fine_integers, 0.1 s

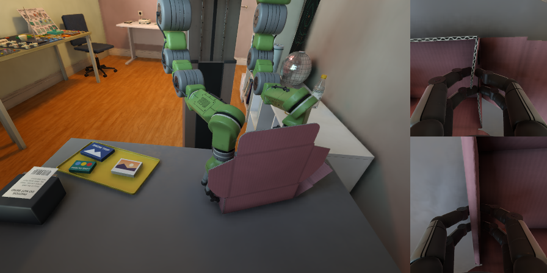R 588 -112 28, 8 0 -100, -4 100 0, 4, tips 18 -12 143, 18 8 143, -18 8 143, -18 -11 143. L 542 120 49, 8 0 -100, 2 100 0, 0, tips 18 -1 141, 18 -17 144, -18 -8 139, -18 9 140. Base. Camera 987 -275 541, -80 21 -57, 21 98 6
58843,-11219,2788,-657,30584,15,375,1797,-1192,14348,1842,783,14285,-1842,792,14330,-1842,-1149,14305,54173,11999,4851,279,30581,61,46,1763,-76,14144,1842,-1723,14421,-1842,-794,13941,-1842,860,14003,0,0,0

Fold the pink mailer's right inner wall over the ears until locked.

58794,-11230,2431,-655,30615,25,0,1797,8,13748,1842,-1117,13285,-1842,-1408,13130,-1842,951,13306,54167,11475,8978,264,30604,-316,0,1786,-284,14038,1842,-1460,14343,-1842,-564,13853,-1842,635,13910,3,7,4
